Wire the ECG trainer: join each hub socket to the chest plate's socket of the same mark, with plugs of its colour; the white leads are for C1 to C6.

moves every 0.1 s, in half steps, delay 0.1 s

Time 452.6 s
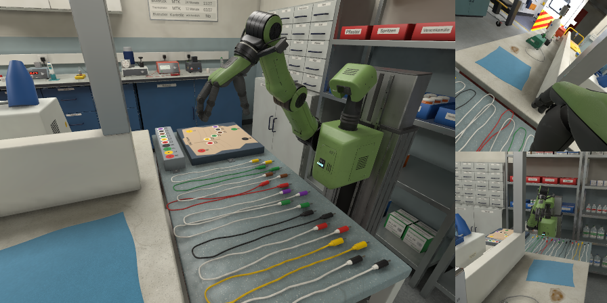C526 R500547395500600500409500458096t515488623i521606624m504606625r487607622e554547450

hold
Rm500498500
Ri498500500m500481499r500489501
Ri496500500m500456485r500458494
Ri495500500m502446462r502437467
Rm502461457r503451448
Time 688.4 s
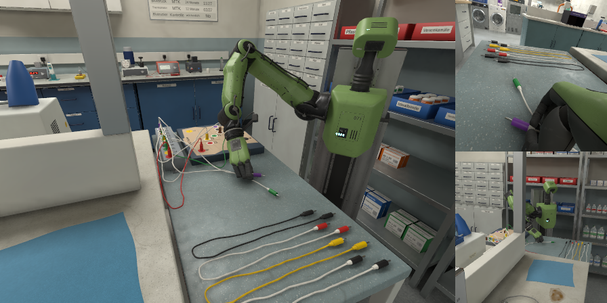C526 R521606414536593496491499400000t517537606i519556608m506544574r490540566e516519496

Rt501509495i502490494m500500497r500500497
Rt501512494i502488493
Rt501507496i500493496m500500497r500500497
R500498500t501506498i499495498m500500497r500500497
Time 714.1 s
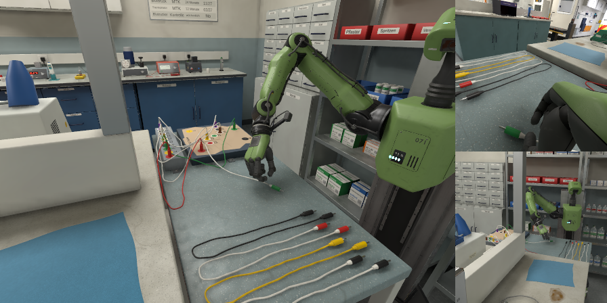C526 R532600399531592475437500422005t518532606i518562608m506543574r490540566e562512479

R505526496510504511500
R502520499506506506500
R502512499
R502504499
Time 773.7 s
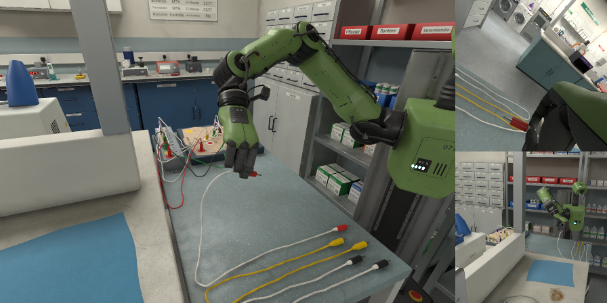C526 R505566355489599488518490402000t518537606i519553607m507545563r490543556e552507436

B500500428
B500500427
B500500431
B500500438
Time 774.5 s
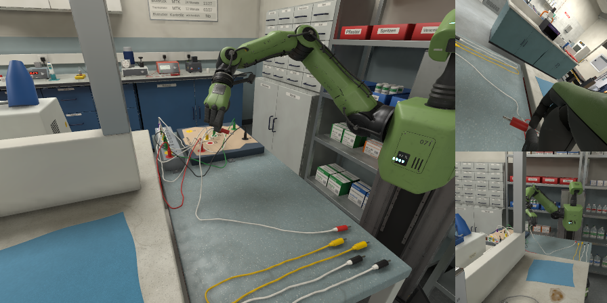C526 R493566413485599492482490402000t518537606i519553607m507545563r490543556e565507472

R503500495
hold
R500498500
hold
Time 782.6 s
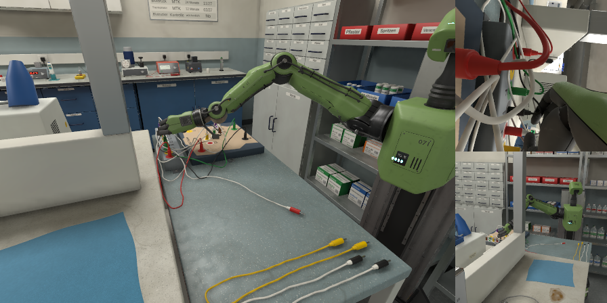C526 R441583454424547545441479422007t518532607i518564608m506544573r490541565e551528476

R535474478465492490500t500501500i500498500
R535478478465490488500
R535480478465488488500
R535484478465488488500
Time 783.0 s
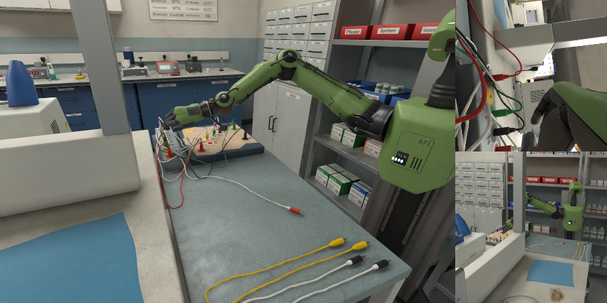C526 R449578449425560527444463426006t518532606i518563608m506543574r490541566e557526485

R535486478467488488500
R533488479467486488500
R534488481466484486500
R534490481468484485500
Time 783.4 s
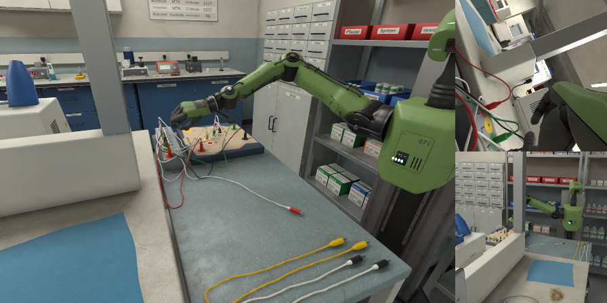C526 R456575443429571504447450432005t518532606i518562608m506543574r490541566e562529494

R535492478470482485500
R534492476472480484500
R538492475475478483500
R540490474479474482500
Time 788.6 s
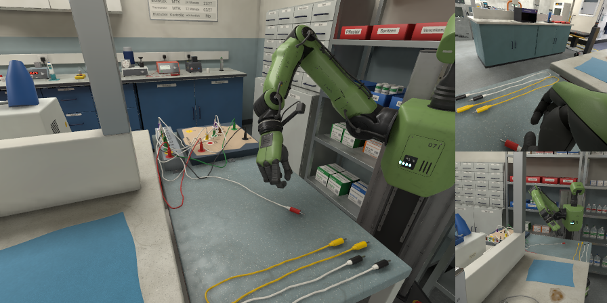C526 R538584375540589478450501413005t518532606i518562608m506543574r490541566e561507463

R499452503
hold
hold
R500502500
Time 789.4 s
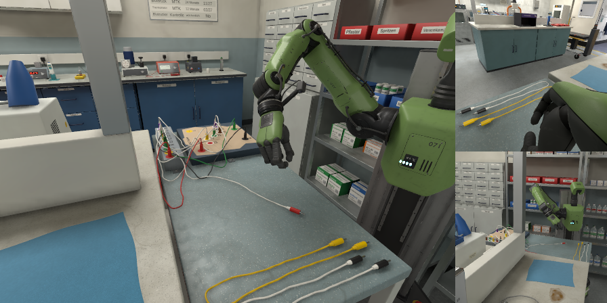C526 R538573375541588476450500413005t518532606i518562608m506543574r490541566e565503465

hold
hold
hold
hold
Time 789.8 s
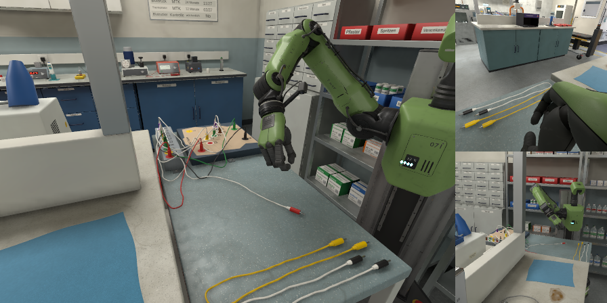C526 R539573373542588477452500413005t518532606i518562608m506543574r490541566e564504463

R500506500
R501532502499498496500
R499564504496498495500
R496586506496500495500
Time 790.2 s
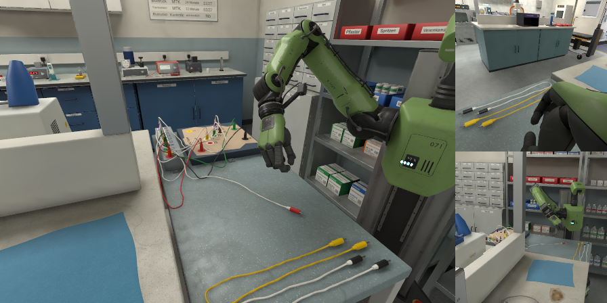C526 R539576373543587477452501412005t518532606i518562608m506543574r490541566e562505464

R496590506497502497500
R501578502499504498500
R503560501501506502500e476528497
R502534499
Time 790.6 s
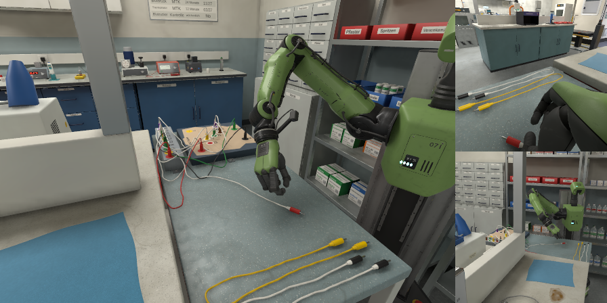C526 R538593374545585475451500413005t518532606i518562608m506543574r490541566e554516465

R500510500
hold
hold
R508514493505502509500
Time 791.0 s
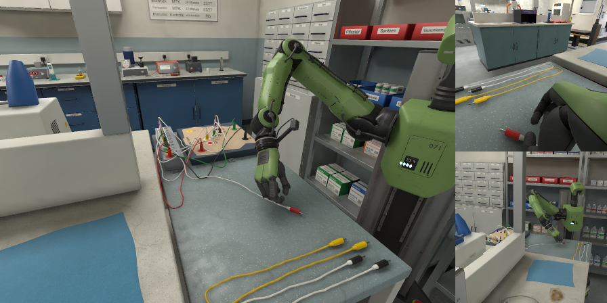C526 R539598374544586474450500414005t518532606i518562608m506543574r490541566e553517464

R517528488512504517500
R519532487513504521500
R512528492511504520500
R505526496506506513500
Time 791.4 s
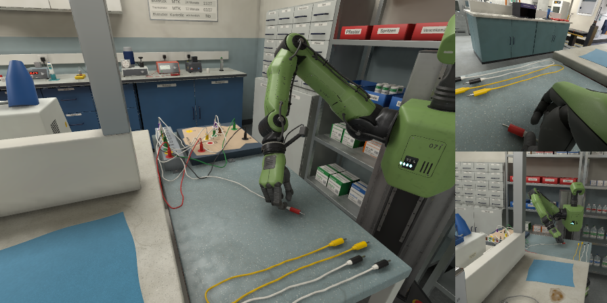C526 R541602373535591479448500415005t518532606i518562608m506543574r490541566e554513458

R502520499504506507500
R502512499
hold
hold
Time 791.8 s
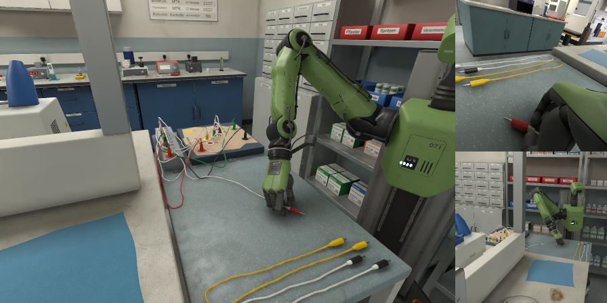C526 R541606372528594481445500416005t518532606i518562608m506543574r490541566e553511453

Rt499499500
Rt499502500i500496500
Rt499503500i500495500
hold
Rt500503500i501495500
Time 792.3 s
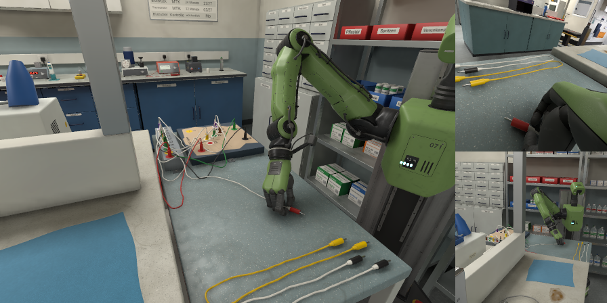C526 R541606372528594481445500417002t518534606i518560608m506543574r490541566e553511453

Ri500495500
Ri500495500
Rt500498500i500499500
Rt501503498i501496497m500500499r500500499
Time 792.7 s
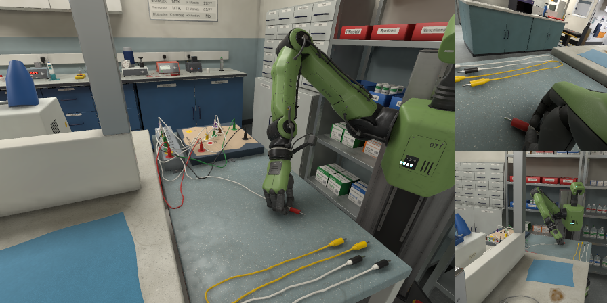C526 R541606372528594481445500417000t518536606i519555608m506543574r490541566e553511453

Rt501509495i502492494m500500497r500500497
Rt501512493i502489493m500500497
Rt501508496i501492496m500500497r500500497
Rt500504499i500495499m500500497r500500497
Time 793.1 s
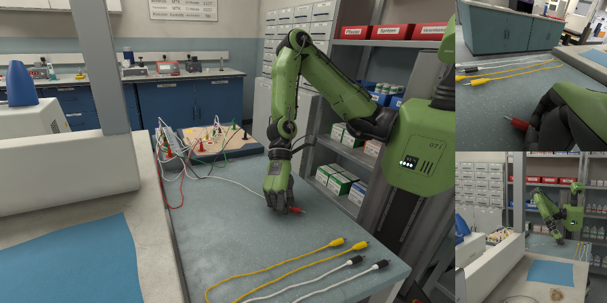C526 R541607373528594482445500416000t518537605i520553606m506543571r490541563e553511453

R499498498m500500497
R496482499497494497500t501505498i501495498m500500497r500500497
R489464499496490495500i501494497m500500497
R477446501494484500500t501506497m500500497r500501497
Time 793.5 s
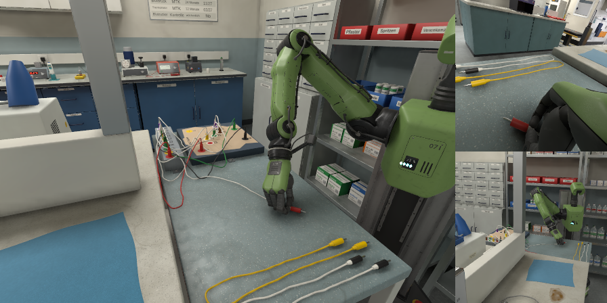C526 R541605372529594481446500416000t517537606i519553607m506543567r490541560e554511454

R463434502490480509500m500500497
R446428503490478520500m500501498r500501498
R434428505490480526500
R428432505489486531500
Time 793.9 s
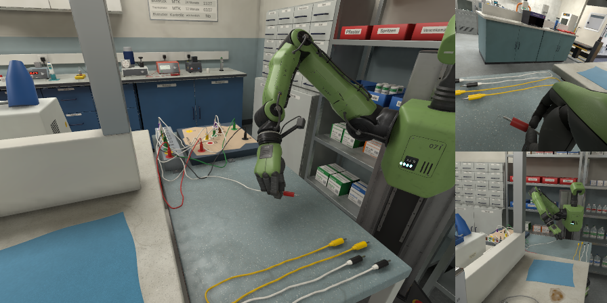C526 R533593373526594480458492409000t518537606i519553607m506544564r490542557e557510460

R426438505490490535500m500501499r500501499
R426442505493494536500t501507497i501494497
R426446505495496537500
R427448503497498537500
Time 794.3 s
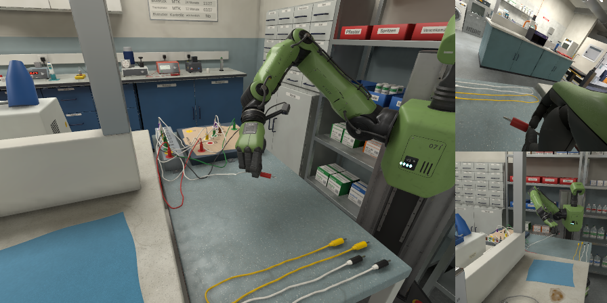C526 R517579374505597475470477407000t518537606i519553607m506545563r490543556e559510463

R427450503499500536500
R429452502503502535500e505486484
R435458502504502530500
R460474500502502520500
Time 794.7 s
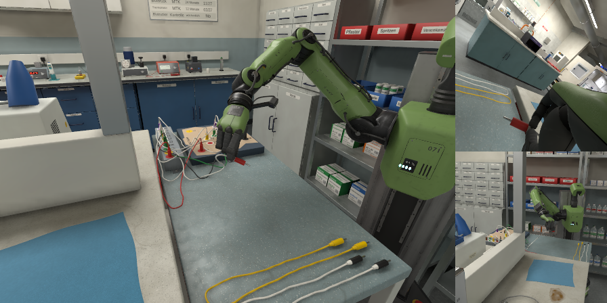C526 R501569375480595475477470407000t518537606i519553608m506545563r490543556e560509462

hold
hold
hold
hold
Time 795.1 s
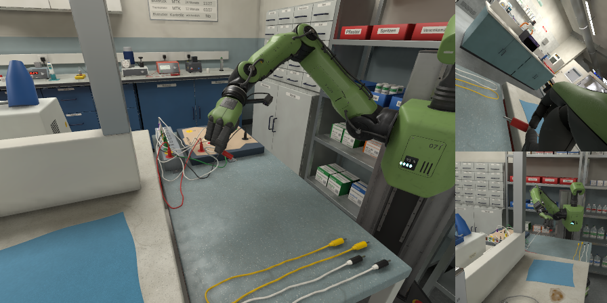C526 R495565375471593476479470407000t518537606i519553608m506545563r490543556e560507460

R500500500
B497500496
B490500483
B479501464
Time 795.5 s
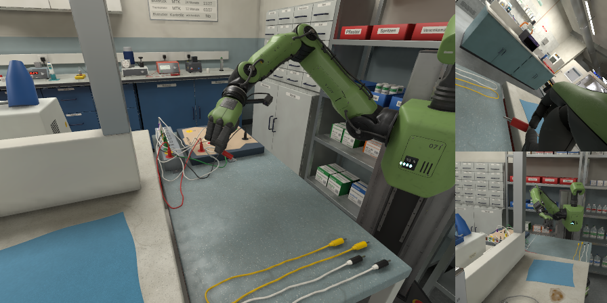C526 R495566377471593476478470407000t518537606i519553608m506545563r490543556e560507461

R502496506 B469501447
B463502439
B462502436
B465502440
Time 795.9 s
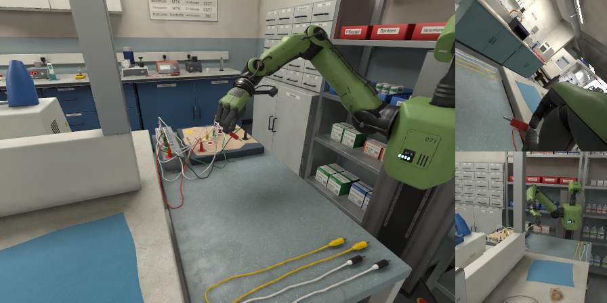C526 R501565411468593481464469412000t518537606i519553608m506545563r490543556e576507481

B471501452
B480501467
B491500485
R498502492502500499500
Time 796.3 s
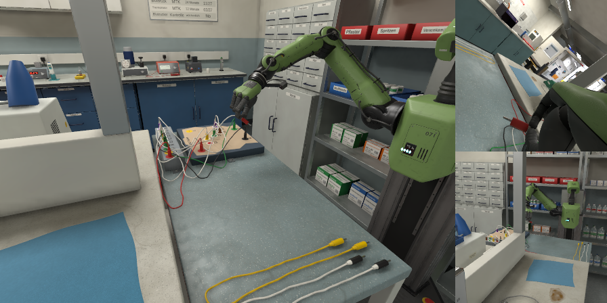C526 R511565439465593485453469417000t517537606i519553608m506545563r490543556e595507501

hold
hold
hold
hold
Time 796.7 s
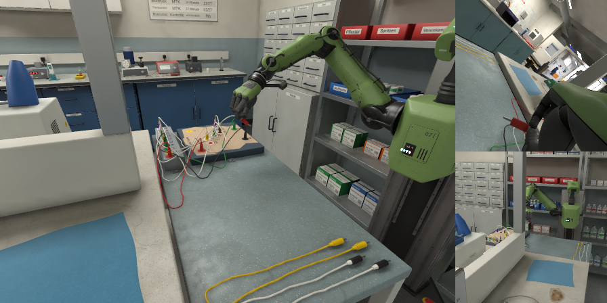C526 R510565438466593486454470417000t517537606i519553608m506545563r490543556e596507501

hold
R476500516504498511500
R453500536510498524500
R440502547514498531500
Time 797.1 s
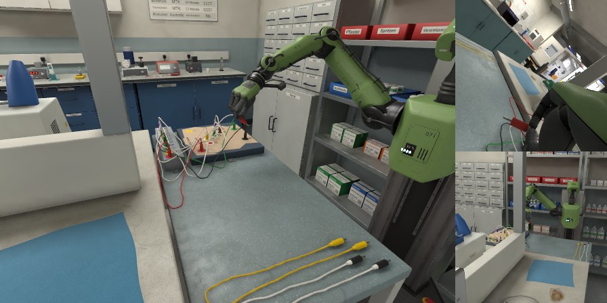C526 R507565440461591487456469416000t517537606i519553608m506545563r490543556e596507501

R442504546517500532500
R445504543517504532500
R447504543518506530500
R446508541522506529500
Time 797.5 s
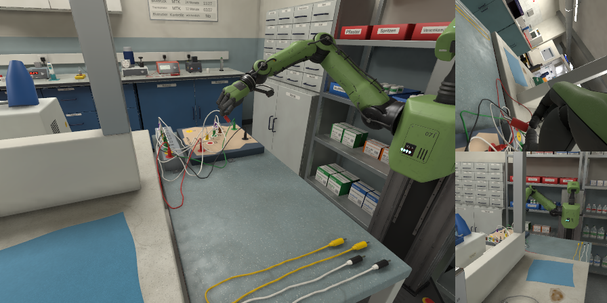C526 R494566450441581498462470413000t517537606i519553608m506545563r490543556e593512504

R449510538523508526500
R450516535525510525500
R454520534526510523500
R457528531528510522500
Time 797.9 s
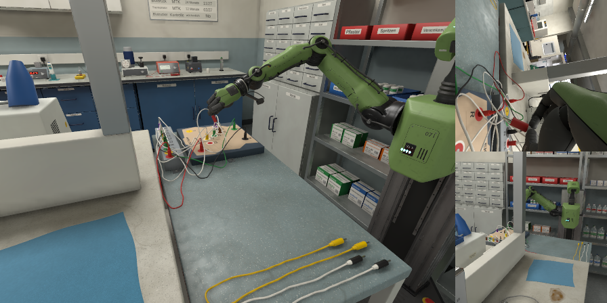C526 R483568459427567515462478410000t517537606i519553608m506545563r490543556e589515503

R464538526527510519500
R476548516523510513500
R488548508518508509500
R496532501509504503500
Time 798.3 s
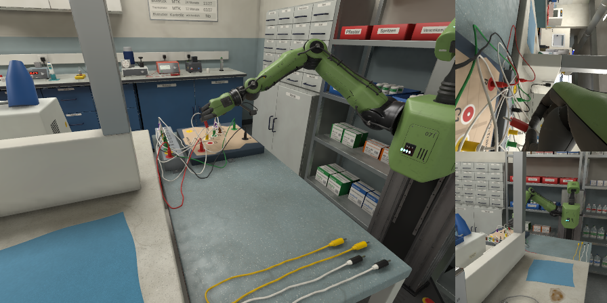C526 R476576465422554531457490410000t517537606i519553608m506545563r490543556e584518499

hold
R500500500
R500500500500500500500
R500502500
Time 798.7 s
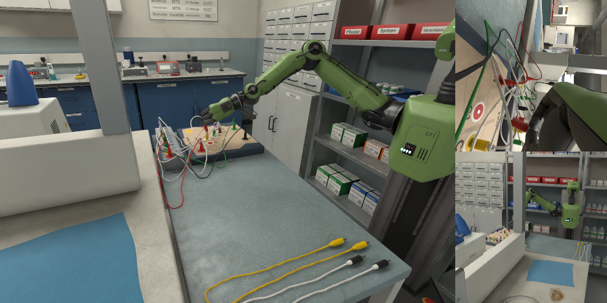C526 R476578465422553534456492410000t517537606i519553608m506545563r490543556e582519497

R506516498504498499500
R511530496507496496500
R510534497505498496500
R504528499502502499500
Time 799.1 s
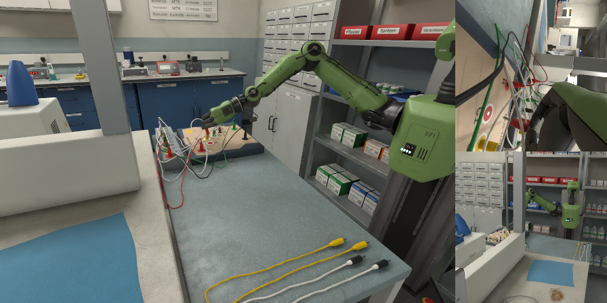C526 R477582465422553534458496410000t518537606i519553608m506545563r490543556e582519497

R500520500500504500500
R500514500500504500500
R500508500
R500504500
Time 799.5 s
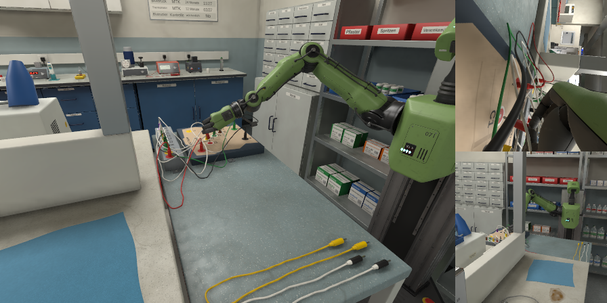C526 R478586465423553536455496411000t518537606i519553608m506545563r490543556e580521496

R500504500
R500508500500502500500
R500508500
R500506500500502500500
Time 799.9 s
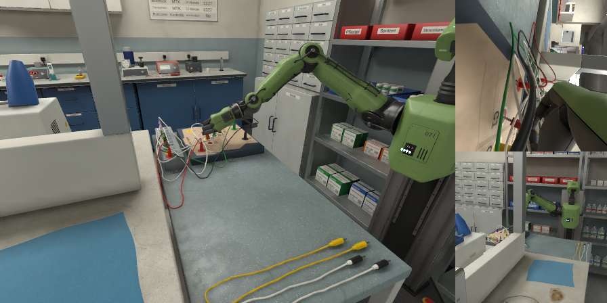C526 R478588465424553537454496411000t518537606i519553608m506545563r490543556e580521496

R500504500
R502504499
R503504497
R505504496t502509496i502492496
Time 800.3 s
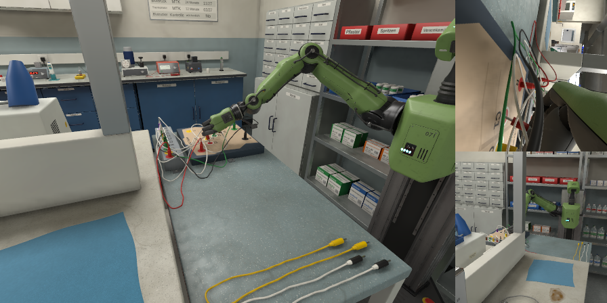C526 R478588465424553538453496412000t517537606i519553608m506545563r490543556e579521495

R511502494500498500500t502510495i502491495
R515504493500496500500t502512494i501489493
R518506492t501513493i500487491
R516506493499496498500t503515492i503486491
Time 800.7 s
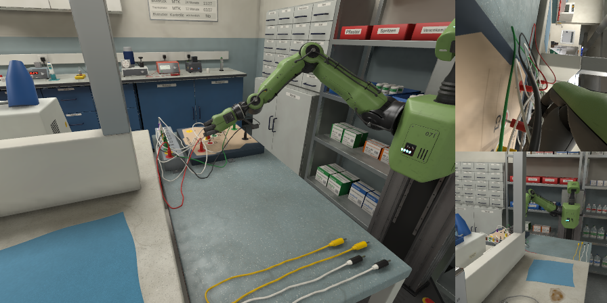C526 R479588464423552537455496411000t517537606i519553608m506545563r490543556e580521496

hold
R506502498
Rt503515491i503485490
hold
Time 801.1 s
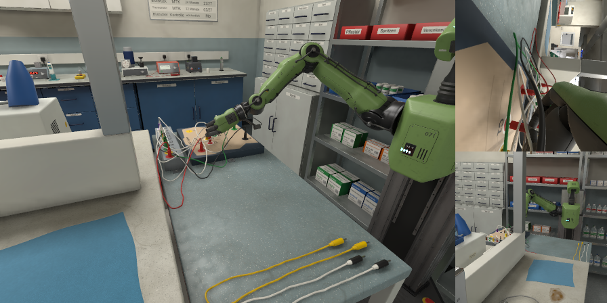C526 R481589463423553535456496410000t517538607i519553609m506545562r490543556e581521497

hold
hold
hold
hold
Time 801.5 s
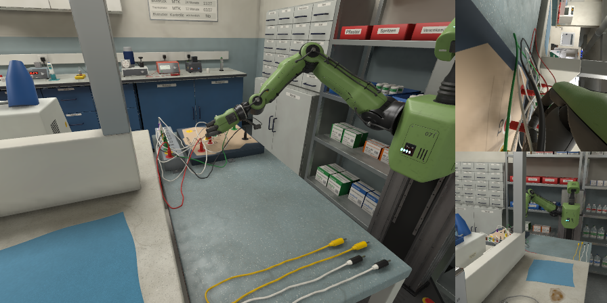C526 R481589463423553535456496410000t517538607i519553609m506545562r490543556e581521498

hold
Rt502512494i502488492
Rt501507496i501492495
hold
hold
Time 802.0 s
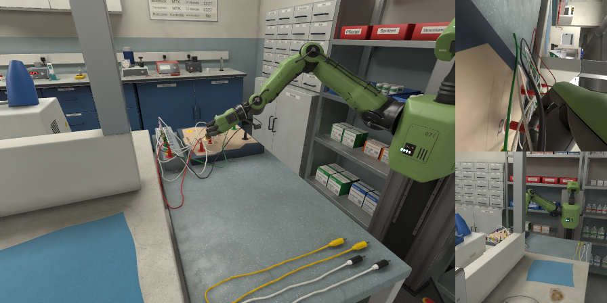C526 R481589463423553535456496410000t517537607i519553609m506545562r490543556e581521498

R499506498
R499510498500502500500
R501516497500504500500t502509496i502491495
R500518500t502510495i502490494
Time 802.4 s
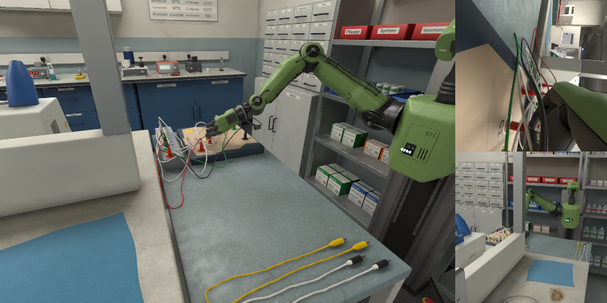C526 R481589463423553536455496411000t516537607i519553609m506545562r490543556e580521497

R500522500499502498500t502511494i502489493
R501522502499502498500t502513493i502487492
Rt502514492i501486491
Rt503516491i503485490
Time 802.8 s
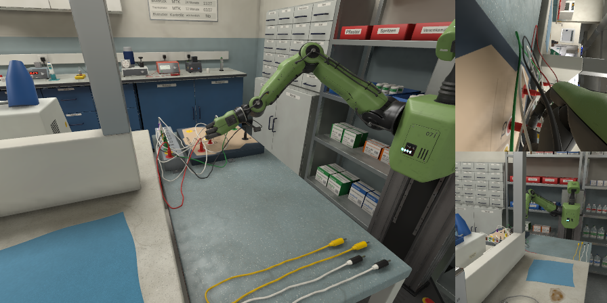C526 R481590463424552538453496412000t516537607i519553609m506545562r490543556e579521495

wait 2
R502510499501498497500t503514492i503487491m500500501r500500501
R502502499501496497500t502506496i501495496m500501503r500499504
R502500499501496497500t502498499i500505499m500500506r500498508
R506498498t501495500i499508499m500499506r500500507
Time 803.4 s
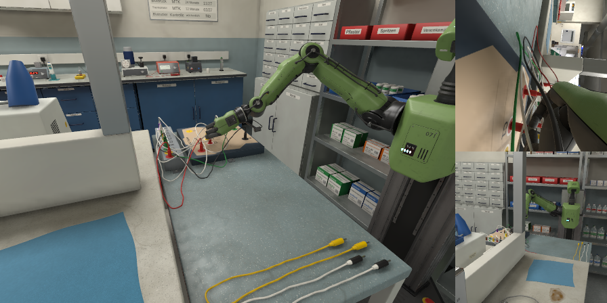C526 R481590463424553537454496411000t516537607i519553609m506545564r490542557e580521496

R518484492496496501500t501494501i499509500m500499505r500499506
R531468486492492502500i499505500
R537460484484486497500i500501500m500500502
R532460483477482488500t500500499m500500502
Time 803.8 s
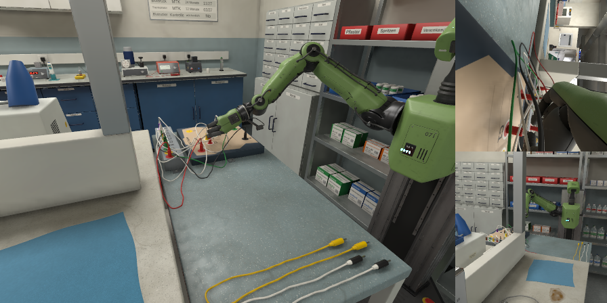C526 R484587461422553533457494410006t517532607i518563608m506544570r490541565e583520500

R528464482475480481500m500500502
R526468483476480478500t500501500m500500502
R526472483479480475500m500500502
R527474481482480472500
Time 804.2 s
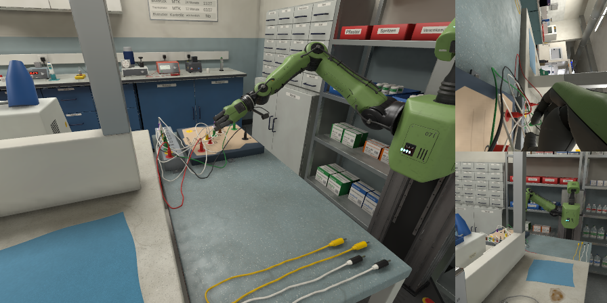C526 R491580457426566513469483407006t518532606i518562608m506544573r490540566e589520509

R529476478488484468500
R532476475491488467500
R539476471495490466500
R548482466496492463500
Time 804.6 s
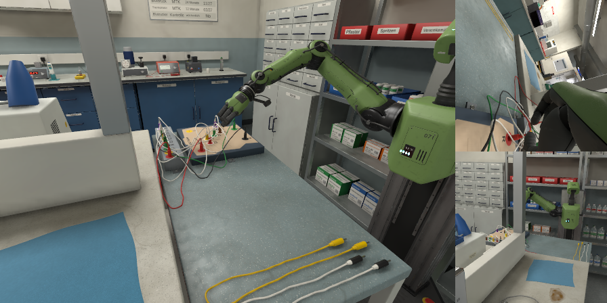C526 R497576452442581497476479405006t518532607i518562608m506544574r490540566e591518507

R552486460498496463500
R552490460501498466500e503460465
R536496474501500479500
R514500491
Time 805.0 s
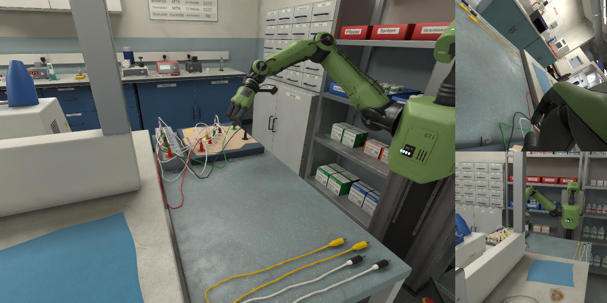C526 R509573444464593494474484405006t518532607i518562608m506544574r490540566e592510500

hold
hold
B500500501
B502500507
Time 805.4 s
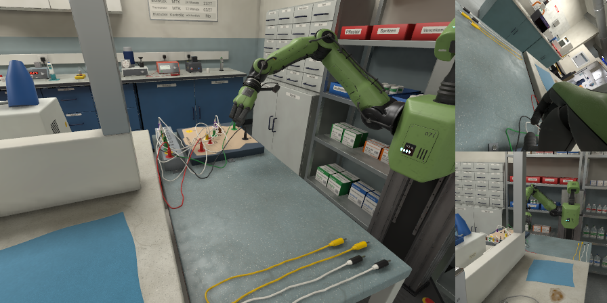C526 R510573443468594494474485405006t518532607i518562608m506544574r490540566e592509499

B505500519
R499500498 B509500533
B513501547
R501500496 B516501558
